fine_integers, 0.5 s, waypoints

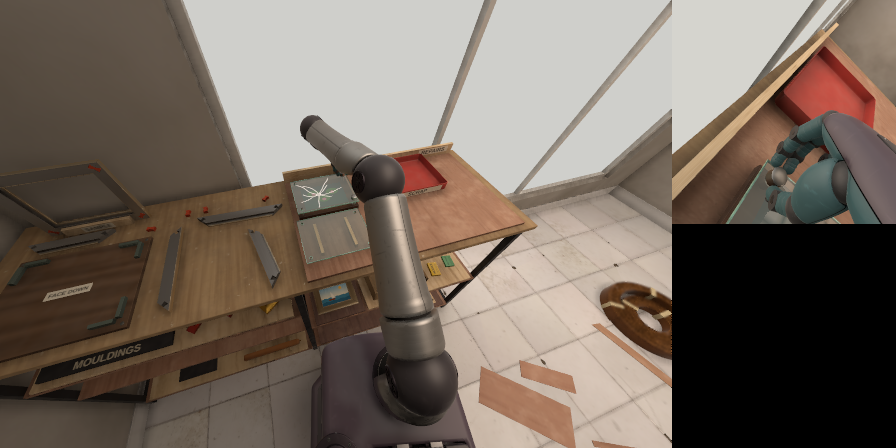R 733 92 69, 1 1 -100, 40 -92 0, 19, tips 15 30 124, 24 63 125, 6 64 125, -10 40 66, -21 39 60. Base. Camera 20 151 613, 64 -3 -77, -5 -100 0
73266,9162,6946,-30726,-6363,-146,1864,1493,3001,12398,2352,6340,12511,649,6390,12488,-993,4008,6581,-2147,3889,5955,0,0,0

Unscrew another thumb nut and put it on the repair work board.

73160,9202,6852,-30913,-5502,-57,0,1812,5793,11347,2150,4937,12069,539,4962,11971,-989,4007,6106,-2024,3990,5482,-1,4,1
